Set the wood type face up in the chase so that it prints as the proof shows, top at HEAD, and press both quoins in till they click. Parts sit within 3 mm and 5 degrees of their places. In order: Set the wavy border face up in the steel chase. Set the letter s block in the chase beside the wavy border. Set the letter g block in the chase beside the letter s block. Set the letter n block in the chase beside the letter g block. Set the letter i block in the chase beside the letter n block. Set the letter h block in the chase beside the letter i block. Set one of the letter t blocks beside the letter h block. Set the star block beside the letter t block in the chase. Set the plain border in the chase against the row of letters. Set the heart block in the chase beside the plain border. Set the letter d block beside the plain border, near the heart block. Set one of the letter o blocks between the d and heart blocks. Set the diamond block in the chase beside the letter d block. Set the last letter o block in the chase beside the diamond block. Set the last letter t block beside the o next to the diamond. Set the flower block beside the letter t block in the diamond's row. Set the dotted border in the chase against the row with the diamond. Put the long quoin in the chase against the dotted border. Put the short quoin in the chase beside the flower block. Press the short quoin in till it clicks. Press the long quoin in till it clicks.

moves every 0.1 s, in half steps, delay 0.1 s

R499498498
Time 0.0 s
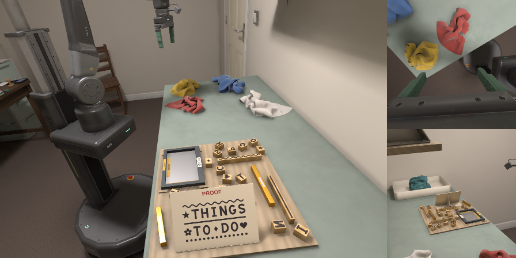C532 R461548536500600500461500408110e393465479

B501497500
B505490500
B511481500
B516471500
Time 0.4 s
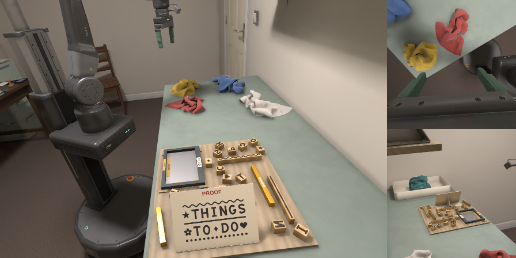C532 R461548534500600500461500408110e393465477

B521462500
B524455500
B527450500
B530446499
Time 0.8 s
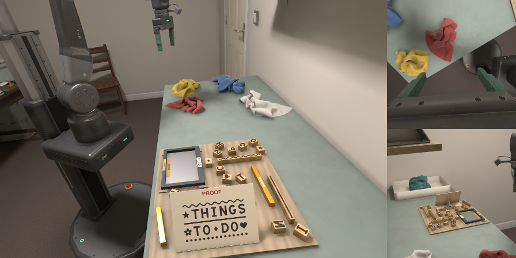C532 R463548516500600500461500408110e394465459

B531444499
R501500497 B531443500
B531444500
B529446500
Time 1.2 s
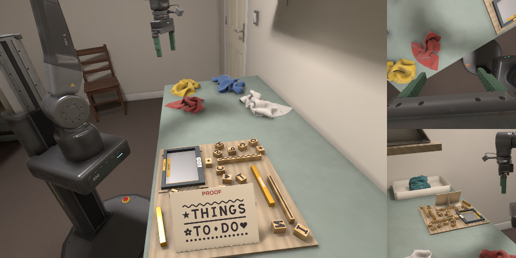C532 R466548488500600500461500408110e398465431

B526451500
B523457500
B520464499
B516472500
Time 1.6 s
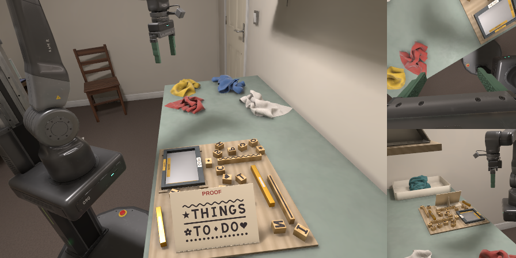C532 R469548461500600500461500408110e400465406

B510482500
B504492500
hold
hold
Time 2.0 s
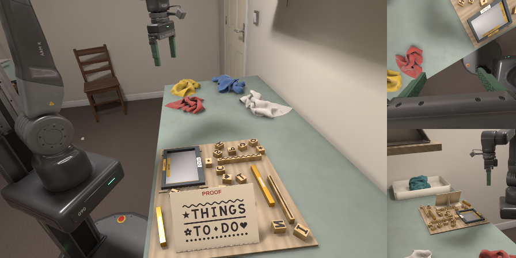C532 R470548453500600500461500408110e401465396

hold
hold
hold
E512504
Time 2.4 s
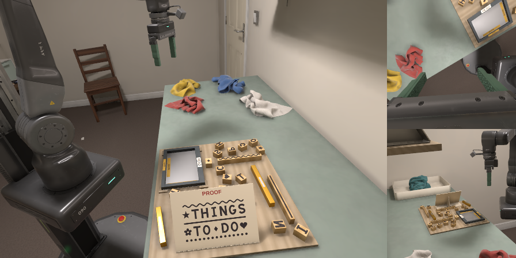C532 R470548453500600500461500408110e401465396

E538511
E568520
E585525
E580524
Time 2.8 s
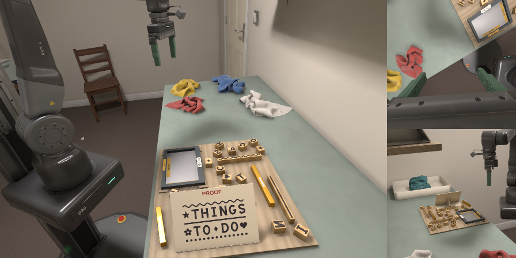C532 R470548453500600500461500408110e401465396

E555517
hold
hold
hold
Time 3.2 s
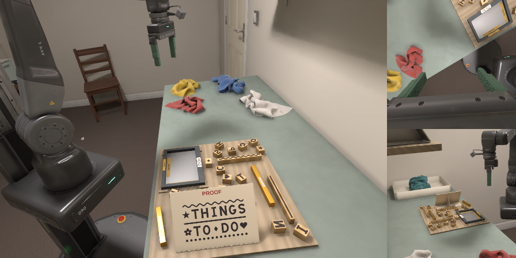C532 R470548453500600500461500408110e401465396

hold
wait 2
R503494477500498500500
R509488455500494500500
R514480430500488500500
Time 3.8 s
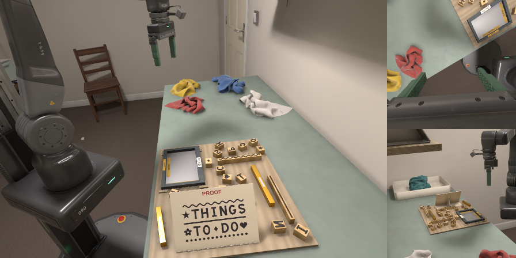C532 R470547452500600500462500408110e401465395

R518476413500482500500
R519476403500480500500
R521474401500478500500
R521474401500476500500
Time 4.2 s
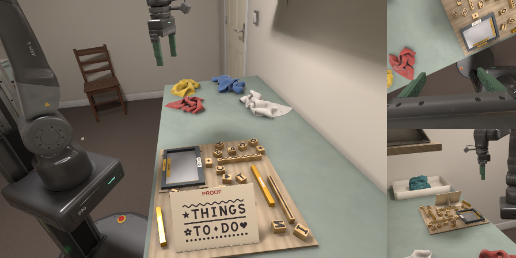C532 R473543437500600500471500404110e397463387

R521474399500476500500
R521474399498478498500
R521474399498478498500
R521474399498478500500
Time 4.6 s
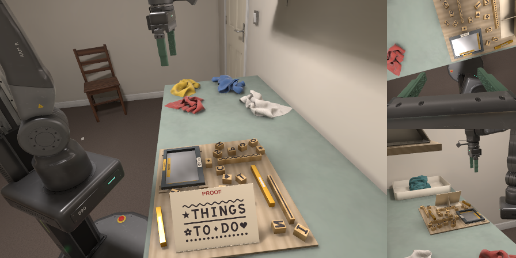C532 R479537412500600501491501400110e393462382

R521474401498478500500
R522476407498480500500
R519478417498482500500
R513484438498488500500
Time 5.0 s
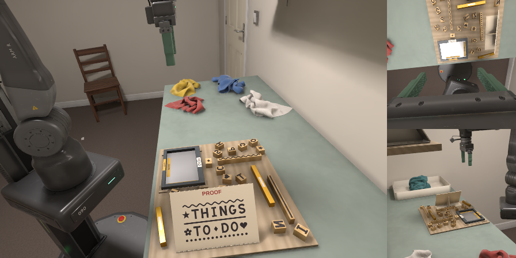C532 R483532391500600501507501400110e392462380

R508490461
R504496481
R501498494
hold
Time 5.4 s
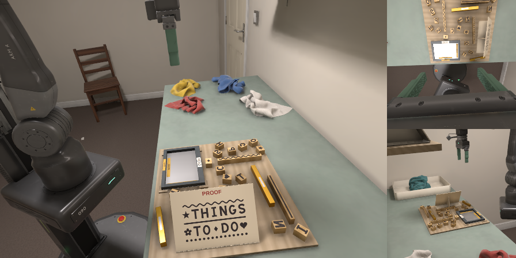C532 R485529381500600500512500401110e393462380

hold
hold
hold
R510518503500500500460
R523538507502500500460
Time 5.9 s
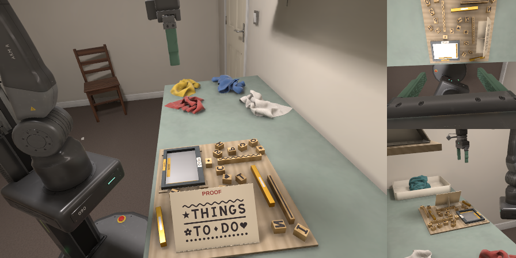C532 R486530381500600500512500401110e394462380

R540560512502500500460
R548576513
R554584514500502498460
R554586516500502498460
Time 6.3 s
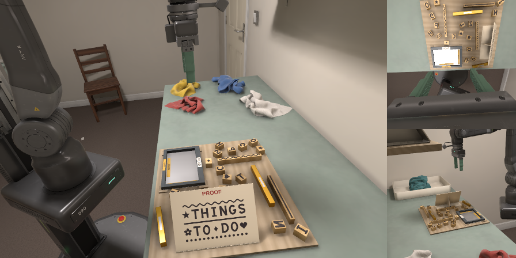C532 R495544384499600501512501401070e403464382

R554586516500502498460
R556586516500502498477
R556586516500502500500
R554586516
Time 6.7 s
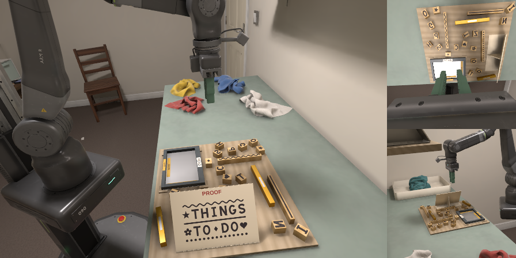C532 R508564388500600500511500401022e420468386

R554586514500502498500
R554586514
R554586516500502498500
R550586514
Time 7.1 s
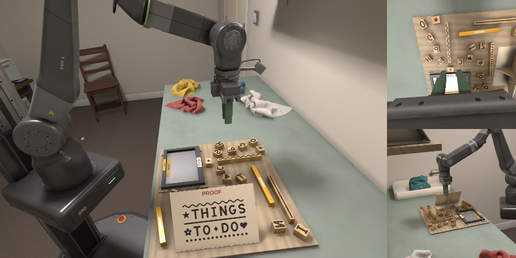C532 R520583391499600500509500400022e438476390

R542590511502502498500
R531594509
R519592506500502498500
R508584503
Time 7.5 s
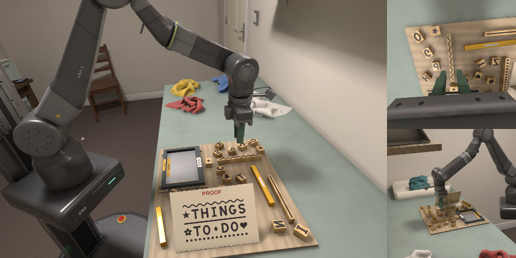C532 R529604394499600500508500400022e454488394

R502562500
R500538500
R498516500
hold
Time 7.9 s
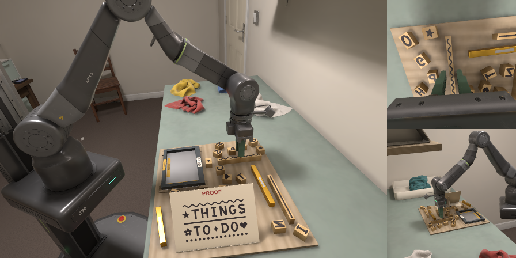C532 R530617394500600500508500400022e462495395

R498498498
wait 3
R496496498
hold
hold
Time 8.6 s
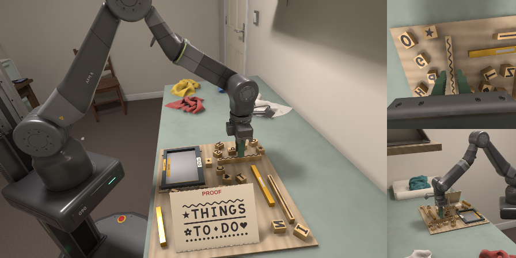C532 R530617394500600500508500400022e462495395

hold
R498508498
R498516498
R498520500
R498520500
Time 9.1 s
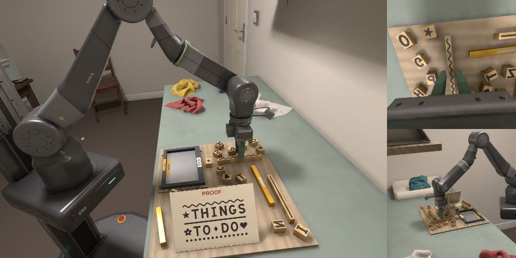C532 R530619394500600500508500400022e463496396

R498514498
R498506498
hold
hold
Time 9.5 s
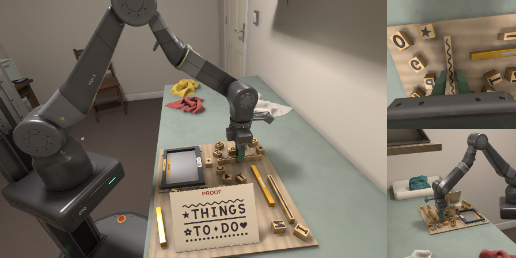C532 R530622394500600500508500400022e464498396

R498498500500500500488
hold
hold
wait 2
R498498498500500500497
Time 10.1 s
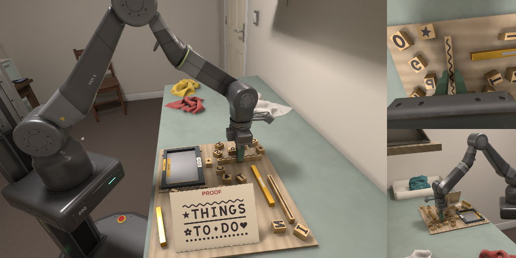C532 R530622394500600500508500400012e464498396

hold
hold
R496470498
R492444499500496500500
R470442499500468500500
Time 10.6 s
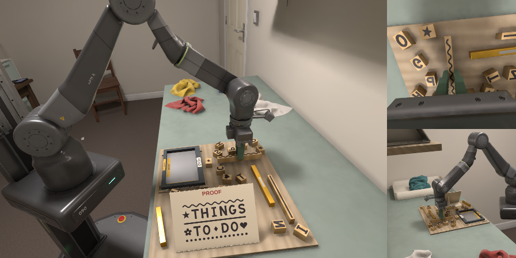C532 R530618394500600500508500400011e463496396

R445456498500440500500
R431474498502424500500
R425490498500418500500
R425496498500416500500
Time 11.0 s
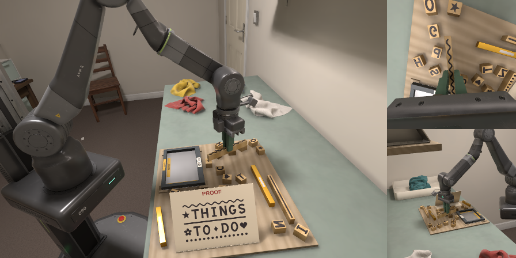C532 R518610394500600500552500415011e453487394

R425498496500416500500
R423498497500416500500
R423500499500418500500
R429504498500424500500
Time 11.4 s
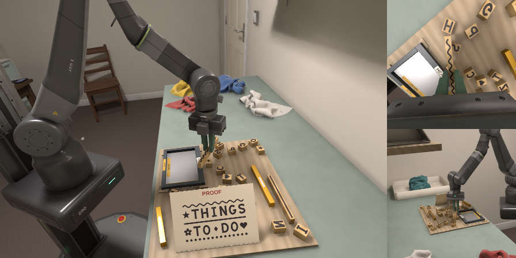C532 R501610394500600500593500464011e444480394

R439508497500434500500
R458514499500456502500
R476516499500476502500
R490512497
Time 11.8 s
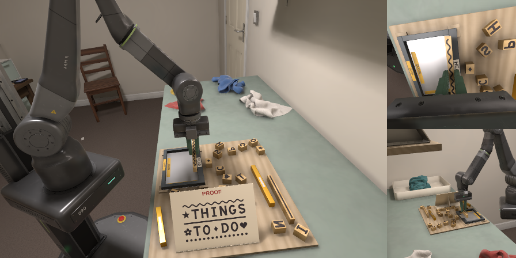C532 R490613393500600500600500505011e439477394

R496502498
hold
hold
R500500498
R500504496
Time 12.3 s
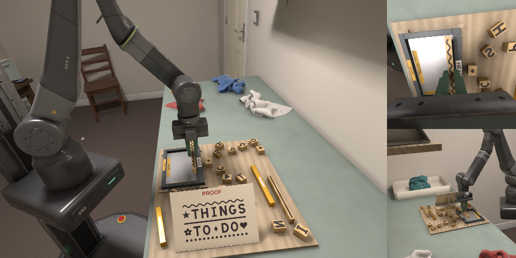C532 R489614393499600500600501507011e439478395

R500512498
R498520498
R498524500
R500522500
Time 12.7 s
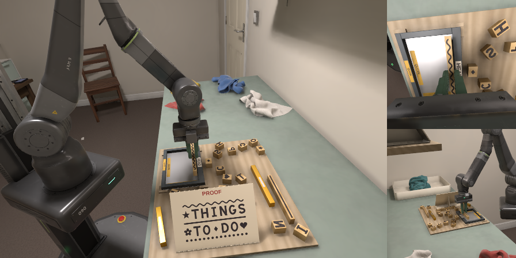C532 R490617393499600500600501507011e442479395

R500516502500498498500
R500510502500498498505
R500504500500500500500
hold
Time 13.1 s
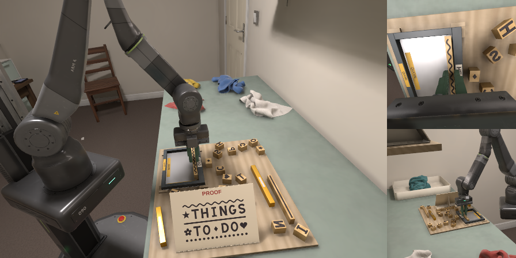C532 R490621394500600500600500508011e445481397

hold
hold
hold
R498482500
R502466502500496500500
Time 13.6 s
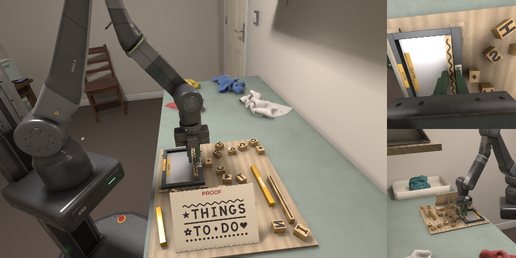C532 R490621393500600500600500508016e445481396

R532466514500468500500
R564476529500438500516
R581490537500424500500
R579500537500424500500
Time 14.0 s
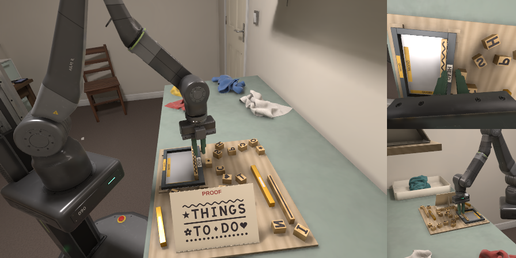C532 R497615397500600500595500532016e444481397

R558508528500446500500
R532512514500470498500
R513508505502486498500
hold
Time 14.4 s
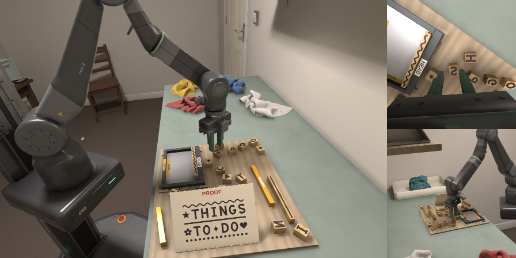C532 R510616403499600499575501566032e451487400

hold
hold
R498508500
R498518498
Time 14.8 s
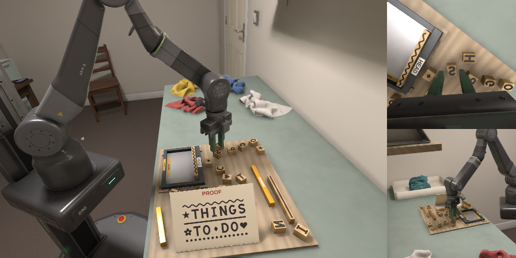C532 R511617403500600500572500569032e452487400

R498522498
R498520498
R498514498
hold
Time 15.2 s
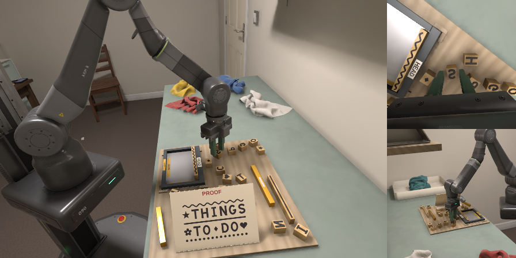C532 R511621403500600500572500569032e454489401

R498500500
R498498500500500500487
hold
hold
hold
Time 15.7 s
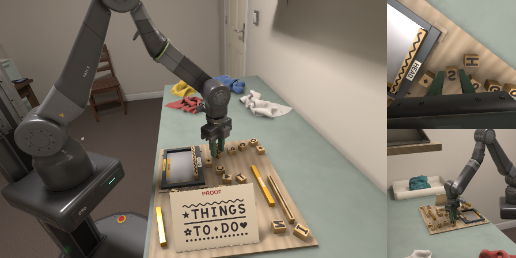C532 R511622403500600500572500569032e455490401

hold
hold
R498472498
R492444501500494500500
R462442506500470498500
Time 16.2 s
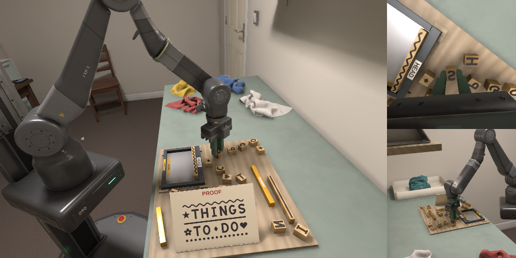C532 R511620403499600500572500569022e454489401

R429456512500444500500
R409474514500428500500
R403492517500424500500
R407504517500426500500
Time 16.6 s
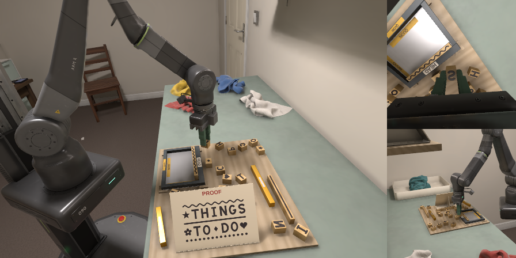C532 R498610406500600500542500591022e440479400

R419510513500434500500
R445514508500456502500
R470516503500478502500
R486512502
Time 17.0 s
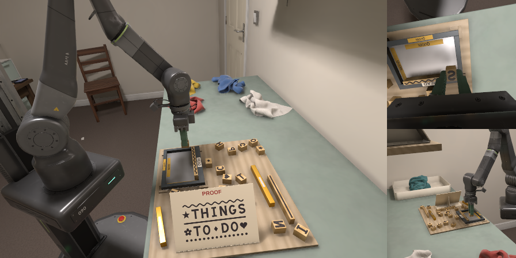C532 R481612409500600500496500600022e432475402

hold
hold
hold
hold
R500512498
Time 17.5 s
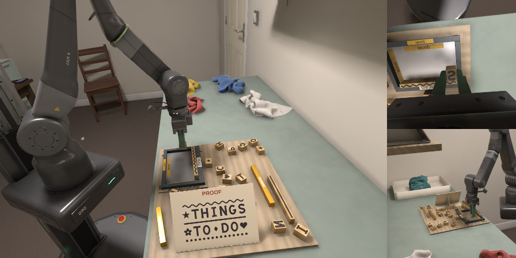C532 R480614409500600500493500600022e433476403

R500524498
R500528500
R498526502
R498518502
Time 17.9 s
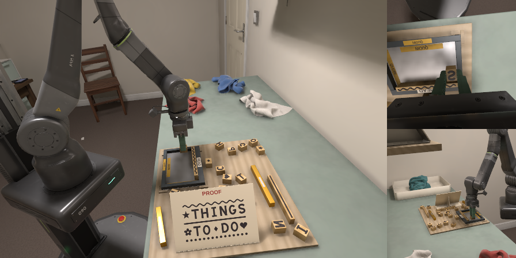C532 R480618409499600500493500600022e436478405

R498508500500500498504
hold
hold
R498500498
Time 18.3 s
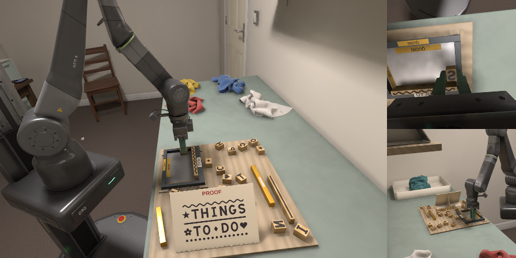C532 R480621410500600499493501600026e438480406

hold
hold
hold
R500480498
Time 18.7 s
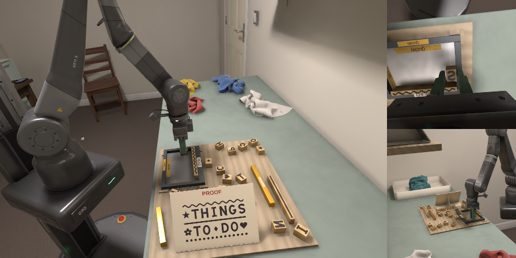C532 R480621410500600499493501600026e438480406

R506464499500502500500
R534466500502518500500
R569476502502536500512
R591488502500552502500
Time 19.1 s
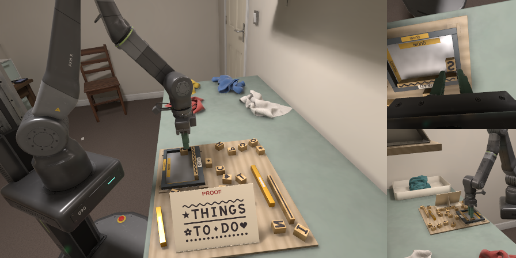C532 R485615410500600500503500600026e436478404

R599496501500560500500
R601500503500564500500
R601498503500564500500
R601498501500564498500
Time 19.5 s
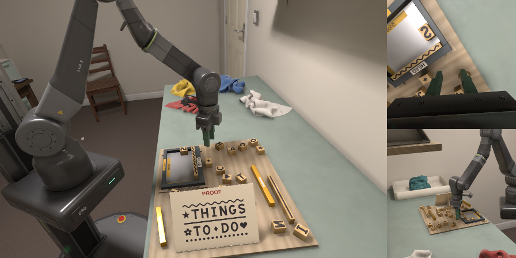C532 R505614411499600500542500591038e446484404

R599500501500564498500
R593502501500558500500
R583504503500550500500
R557508502500532498500
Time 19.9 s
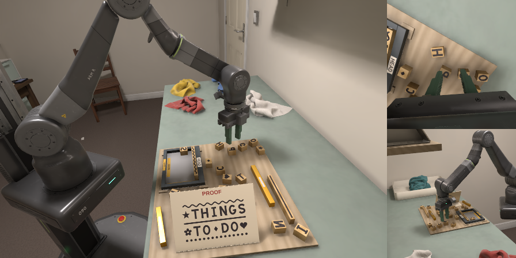C532 R529615411499600500582501558038e459494404

R530512501500516498500
R512506501
hold
R498498498
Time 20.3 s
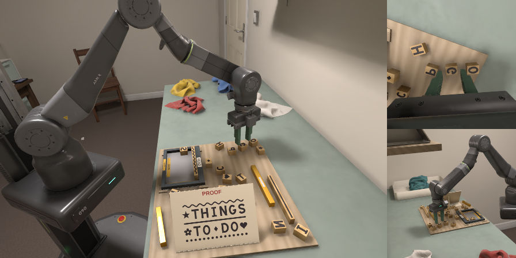C532 R536617411499600500588501548038e464500404

hold
R498500500
R498506500500498500500
R498516500
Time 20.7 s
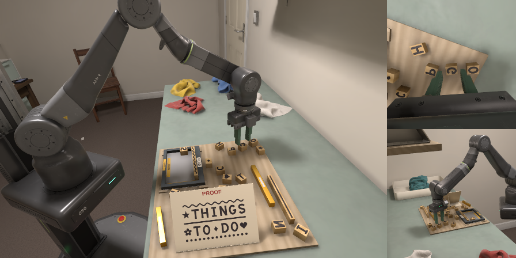C532 R536617411500600500588500548038e464500404

R498520500500498500500
R498520500
R498514498
hold
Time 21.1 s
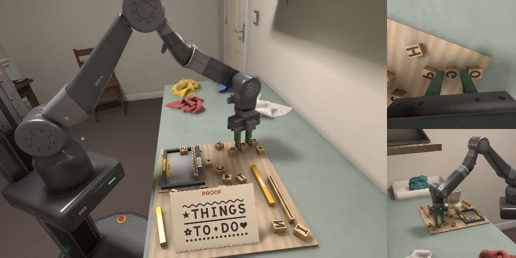C532 R536621412499600500587501549038e466502405

hold
R498498500500500498487
hold
R498498500500500500500
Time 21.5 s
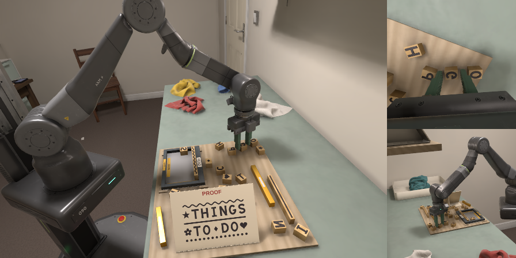C532 R536622411500600500587500549038e466503405

hold
hold
hold
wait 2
R498472498
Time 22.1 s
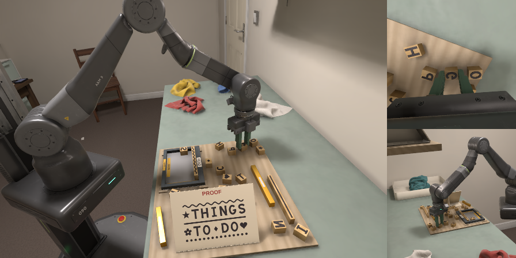C532 R536622412500600500587500549028e466503405

R494446499500506500500
R475442497500536500500
R457458493500570500500
R449476492500586500500
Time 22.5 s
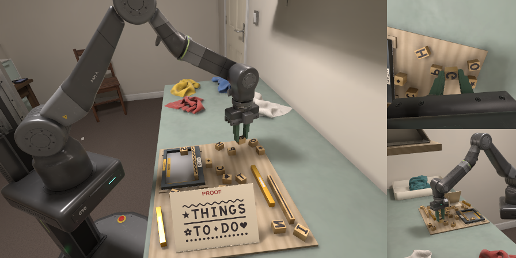C532 R533613411500600500595500531028e462497404

R449488492500592500500
R451496492500594500500
R451498492500592500500
R449498494500592500500
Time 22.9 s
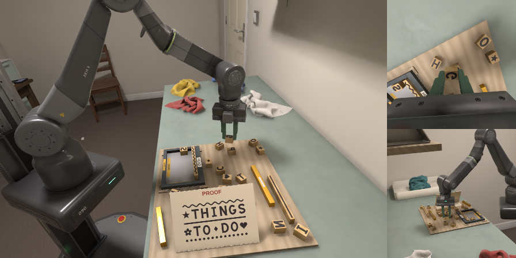C532 R522611409500600500593500462028e454490403

R449498494500592500500
R451498492500592500500
R451498492500592502500
R451498494500592500500
